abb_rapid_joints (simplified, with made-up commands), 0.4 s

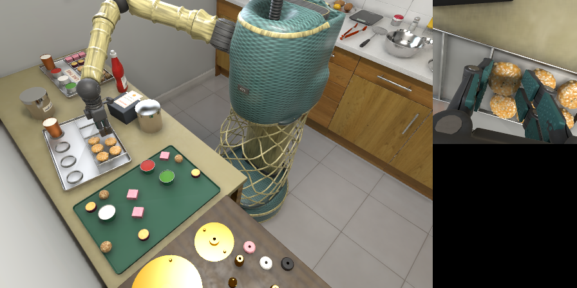R joints 118 63 46 110 93 72 -125, 671 -426 56, -2 -8 -100, 22 97 -8, 45. Torso joints 608. Base. Camera 978 536 938, -50 -44 -74, -68 73 2
MoveAbsJ [117.7,62.9,45.8,109.6,92.8,71.8,-125.4], v10, fine, tool0;
g_MoveTo 45.3;
Set_torso [608.4];
Set_base [0.0,0.0,0.0];

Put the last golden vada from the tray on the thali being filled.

MoveAbsJ [115.9,62.2,45.2,109.1,91.8,69.7,-124.9], v60, fine, tool0;
g_MoveTo 52.3;
